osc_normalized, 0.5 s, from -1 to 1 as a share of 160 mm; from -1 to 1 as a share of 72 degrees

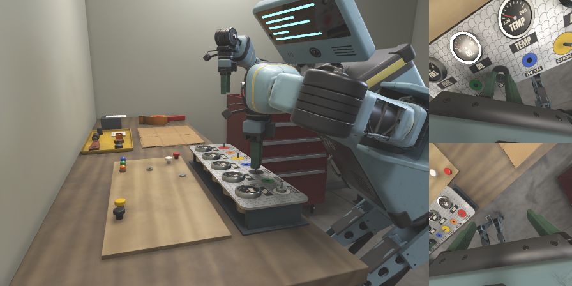R 448 -324 1077, 0 0 -100, -22 -98 0, 110. L 399 143 909, 0 0 -100, -44 -90 0, 20. Base. Camera 544 912 1152, -4 -97 -24, -100 4 0

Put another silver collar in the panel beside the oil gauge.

[0.000, 0.000, 0.000, 0.000, 0.000, 0.000, -1.00, 0.003, -0.002, -0.076, 0.000, 0.000, 0.000, 1.00, 0.000, 0.000, 0.000]
